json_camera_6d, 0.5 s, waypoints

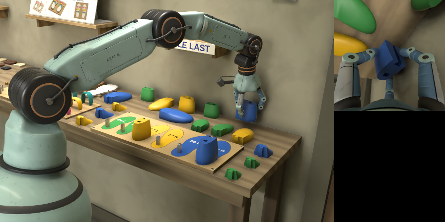R 286 -5 1423, 9 86 50, 55 -46 70, 54, tips 0 -35 146, 29 17 145, -30 18 146. Base. Camera 552, 3 -94 -35
{"arm": {"position": [0.286, -0.005, 1.423], "rotation": [-0.833, -0.215, 0.510, 0.547, -0.464, 0.697], "gripper": 0.054, "thumb": [0.000, -0.035, 0.146], "index": [0.029, 0.017, 0.145], "middle": [-0.030, 0.018, 0.146]}, "base": [0.000, 0.000, 0.000]}

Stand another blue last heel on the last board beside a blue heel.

{"arm": {"position": [0.214, 0.003, 1.344], "rotation": [-0.503, -0.326, 0.801, 0.859, -0.296, 0.418], "gripper": 0.039, "thumb": [0.000, -0.019, 0.142], "index": [0.015, 0.006, 0.140], "middle": [-0.013, 0.005, 0.139]}, "base": [0.000, 0.000, 0.000]}
